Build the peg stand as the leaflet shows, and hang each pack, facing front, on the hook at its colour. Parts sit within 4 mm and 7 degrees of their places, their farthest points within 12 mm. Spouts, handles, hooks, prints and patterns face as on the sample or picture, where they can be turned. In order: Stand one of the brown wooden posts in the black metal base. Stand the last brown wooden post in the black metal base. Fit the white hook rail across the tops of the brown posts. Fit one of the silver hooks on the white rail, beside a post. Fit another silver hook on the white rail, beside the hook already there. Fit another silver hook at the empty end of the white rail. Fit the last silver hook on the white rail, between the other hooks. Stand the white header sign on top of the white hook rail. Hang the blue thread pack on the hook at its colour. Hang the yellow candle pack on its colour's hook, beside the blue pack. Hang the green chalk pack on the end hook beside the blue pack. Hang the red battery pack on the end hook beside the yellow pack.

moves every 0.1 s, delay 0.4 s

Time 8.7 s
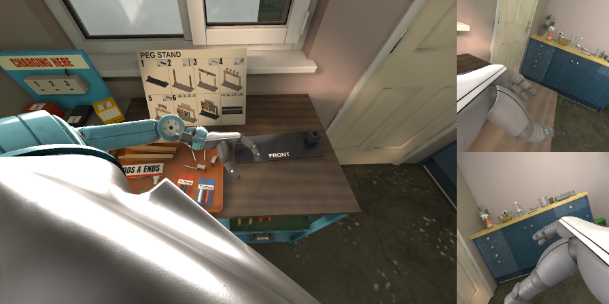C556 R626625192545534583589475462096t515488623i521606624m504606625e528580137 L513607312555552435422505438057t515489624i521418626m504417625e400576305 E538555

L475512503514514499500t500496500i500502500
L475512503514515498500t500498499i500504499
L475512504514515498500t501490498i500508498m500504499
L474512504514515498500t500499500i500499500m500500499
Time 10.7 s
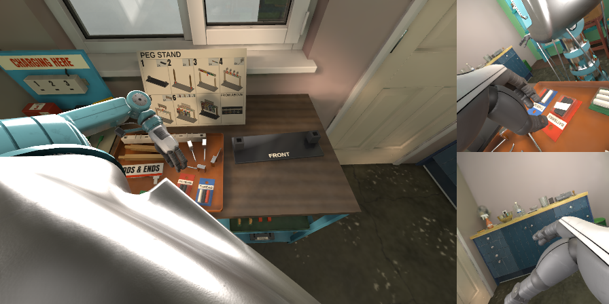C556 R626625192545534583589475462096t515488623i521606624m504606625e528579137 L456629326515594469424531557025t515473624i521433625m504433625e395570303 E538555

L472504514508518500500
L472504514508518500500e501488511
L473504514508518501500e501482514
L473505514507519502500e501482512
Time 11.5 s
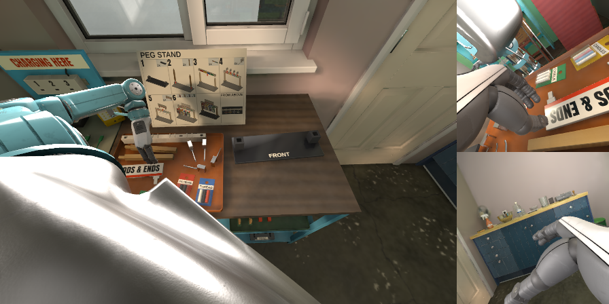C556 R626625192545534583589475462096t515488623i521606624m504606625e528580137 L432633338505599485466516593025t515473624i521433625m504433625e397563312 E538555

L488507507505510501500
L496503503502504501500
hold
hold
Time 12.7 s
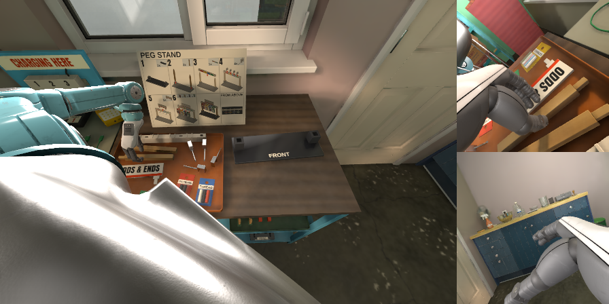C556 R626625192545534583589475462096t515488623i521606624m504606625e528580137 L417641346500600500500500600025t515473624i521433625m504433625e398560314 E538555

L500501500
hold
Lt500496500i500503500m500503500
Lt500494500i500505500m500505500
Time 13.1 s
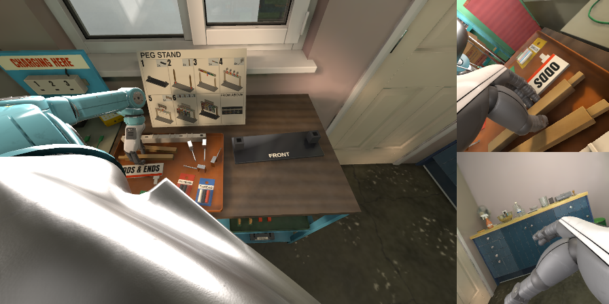C556 R626625192545534583589475462096t515488623i521606624m504606625e528580137 L417645346500600500500500600025t515473624i521433625m504433625e399564314 E538555

Li500505500m500505500
Lt500495500i500506500m500505500
Lt500501500i500501500m500505500
Lt500497499i500502499m500501499
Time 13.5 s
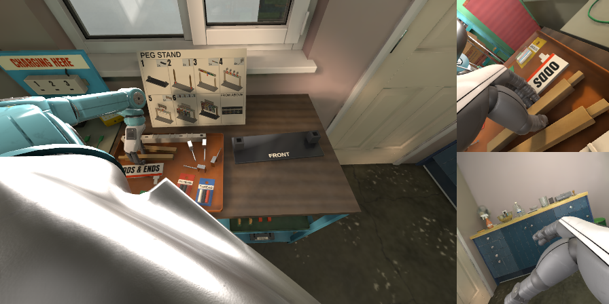C556 R626625192545534583589475462096t515488623i521606624m504606625e528580137 L417645346500600500500500600024t515472624i521434625m504433625e399564314 E538555

Lt501490497i500506498m500501499
Lt501483495i499509497m500502498
Lt501483495i499510497m500504498
L500498500m500506498
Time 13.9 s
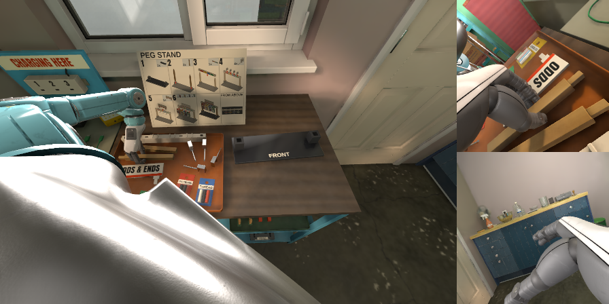C556 R626625192545534583589475462096t515488623i521606624m504606625e528580137 L417645346500600500500500600016t515470625i521438626m504439626e399564314 E538555

L500496500
L500491500i500511496
L500486500
L500479500
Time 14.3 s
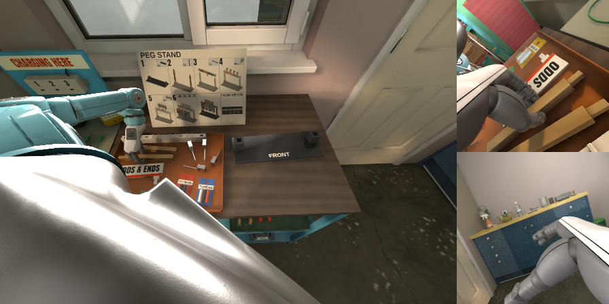C556 R626625192545534583589475462096t515488623i521606624m504606625e528580137 L417645346500600500500500600013t515467624i521439625m504438625e399564314 E538555

L500476500
L500483500
hold
hold
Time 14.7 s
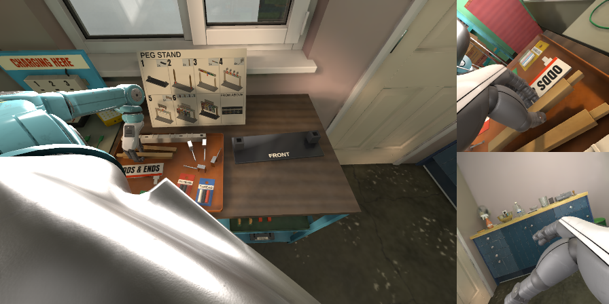C556 R626625192545534583589475462096t515488623i521606624m504606625e528580137 L417641346500600500500500600013t515467624i521439625m504439625e398561314 E538555

hold
L507495499506501499500e493492494
L514490498511503497500e487493485
L520490497515503496500
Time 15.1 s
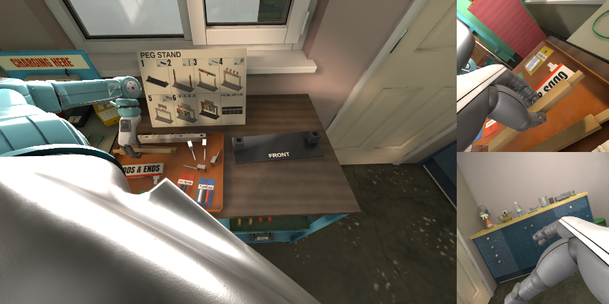C556 R626625192545534583589475462096t515488623i521606624m504606625e528580137 L417635346500600500500500600013t515467624i521439625m504439625e396555315 E538555

L525495499517502496500
L529499500519501495500
L533501501519501493500
L535502500519502493500
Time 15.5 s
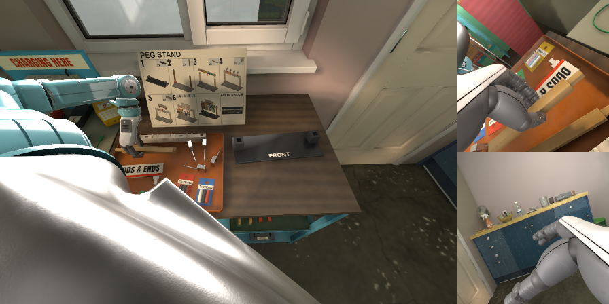C556 R626625192545534583589475462096t515488623i521606624m504606625e528579137 L421633346502599510503490599013t515467624i521439625m504439625e393553312 E538555

L537503501518503493500
L539503501518504493500
L542503502518505493500
L546502502518506494500
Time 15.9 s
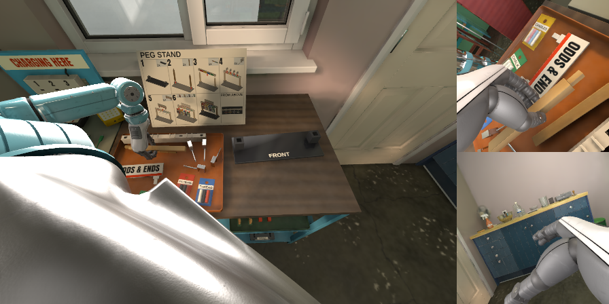C556 R626625192545534583589475462096t515488623i521606624m504606625e528579137 L433632347510593536502464593013t515467624i521439625m504439625e389558303 E538555

L549501503518507495500
L552499503517509497500e518516518
L553497503516510500500
L554494504516510503500
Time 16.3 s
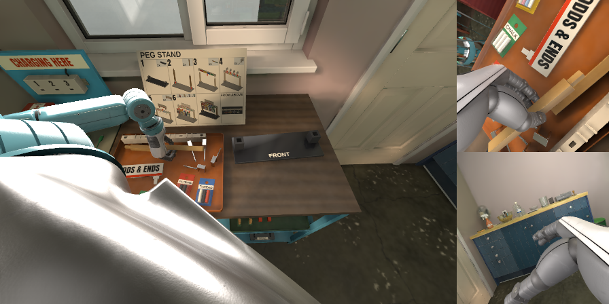C556 R626625192545534583589475462096t515488623i521606624m504606625e528579137 L451633348521579558503440580013t515467624i521439625m504439625e390562300 E538555

L555492504515510505500
L554490505515510506500
L552489505515511508500
L550489505515511509500
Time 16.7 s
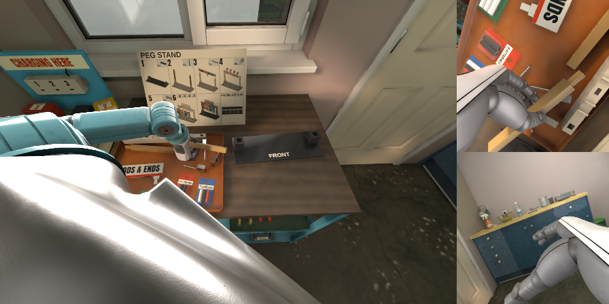C556 R626625192545534583589475462096t515488623i521606624m504606625e528580137 L473632350531562572511423562013t515467624i521439625m504439625e397569307 E538555

L548488504514510509500
L545488504514510508500
L543488505514510508500
R500500500 L541489505515510508500
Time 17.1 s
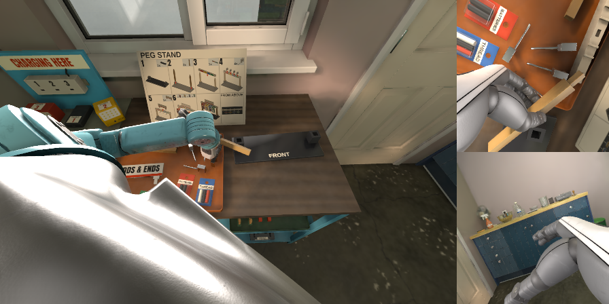C556 R626625192545534583589475462096t515488623i521606624m504606625e528580137 L495627352537549579528413542013t515467624i521439625m504439625e416586312 E538555

L540489505515511508500
L538489505515511507500t503485495i499510497
L537489505514511507500e530500504
L535490505514512507500e527499503
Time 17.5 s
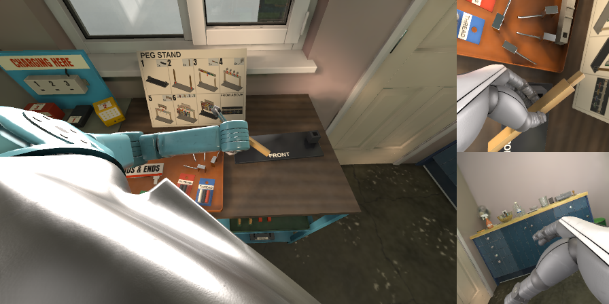C556 R626625192545534583589475462096t515488623i521606624m504606625e528580137 L514622354543538582543412518013t515467624i521439625m504439625e436593317 E538555

L534490506514512507500
L533490506514512506500
L531491506514513505500
L530491506514513505500
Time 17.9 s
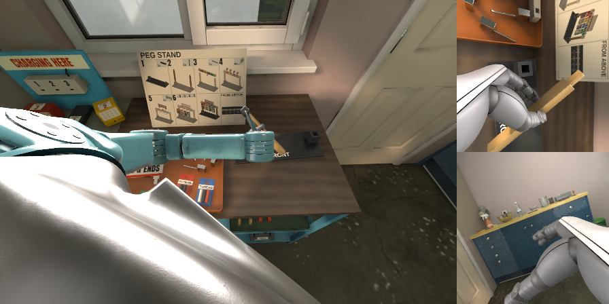C556 R626625192545534583589475462096t515488623i521606624m504606625e528580137 L530617356553525581553416492013t516467624i521439625m504439625e451593319 E538555

L529491506514513506500
L529492506513513506500
L528492507513513506500
L528492507514513505500
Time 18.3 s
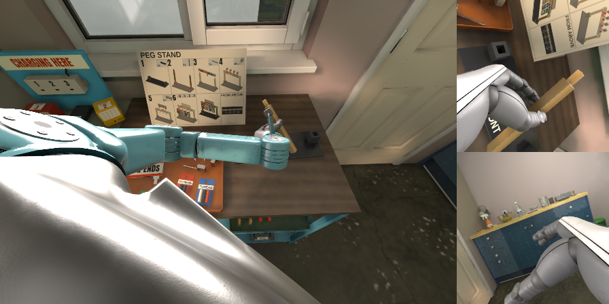C556 R626625192545534583589475462096t515488623i521606624m504606625e528580137 L544613359565514575556425465013t516467624i521439626m504439625e460591321 E538555

L527492506514513505500
L526493506513513505500
L526493507514513506500
L526493507514513506500
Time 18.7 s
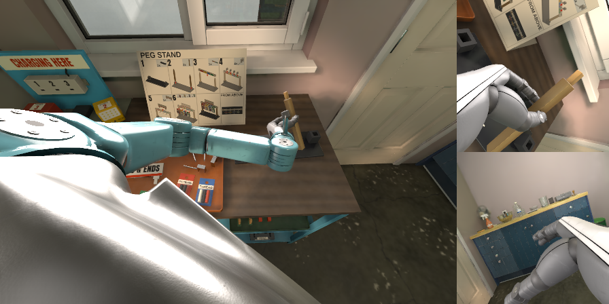C556 R626625192545534583589475462096t515488623i521606624m504606625e528580137 L556609361575508565554437444013t516467624i521439626m504439625e466588324 E538555

L525493507514513506500
L524494507513513505500
L523495507514513505500t501485495
L523496506514513505500
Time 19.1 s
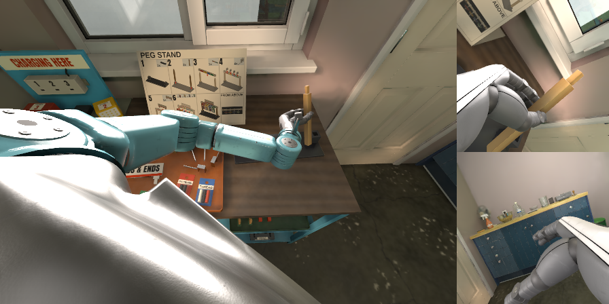C556 R626625192545534583589475462096t515488623i521606624m504606625e528580137 L567606363586502551546455424013t516467624i521439626m504439625e470585326 E538555

L522498506514512505500
L520500505513512505500
L516504504512511504500
L510505503509508503500
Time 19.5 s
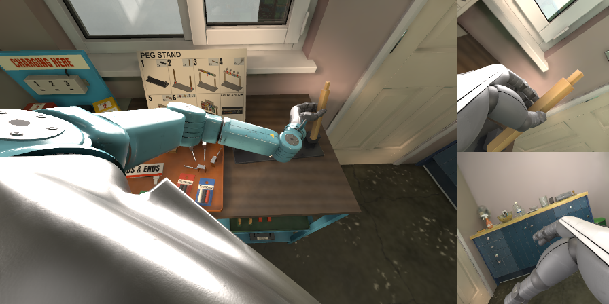C556 R626625192545534583589475462096t515488623i521606624m504606625e528580137 L579603366595500532531478408013t516467624i521439626m504439625e474581328 E538555

hold
hold
hold
hold
